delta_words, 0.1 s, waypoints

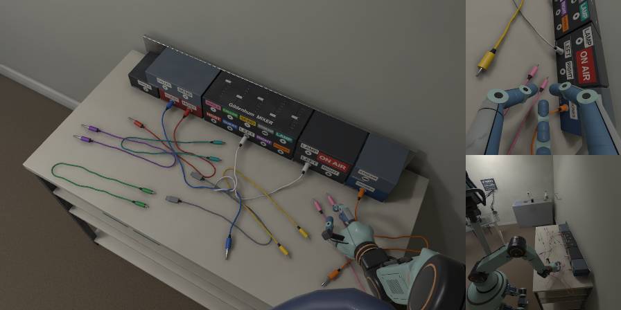R 289 982 406, -19 56 81, 77 -42 48, 22, tips 0 -19 146, 16 10 146, -17 10 147. Base. Camera 1046, 1 86 52, 100 -2 0

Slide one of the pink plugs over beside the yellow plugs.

R left 14 down 5 near 2 tipnear 1 ccw 6t500500500i500500500m500500500 B500501500
